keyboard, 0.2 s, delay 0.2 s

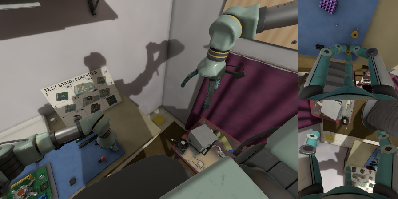R 220 330 373, 0 100 0, -90 0 -43, 142, tips 0 -82 147, 71 41 147, -71 41 147. L -203 638 269, 0 100 0, 16 0 99, 10, tips 0 13 145, 11 -6 145, -12 -6 145. Base. Camera 1475, 0 71 70, 100 0 0

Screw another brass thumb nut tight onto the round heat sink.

L> a3 r28 s1 q4 x10
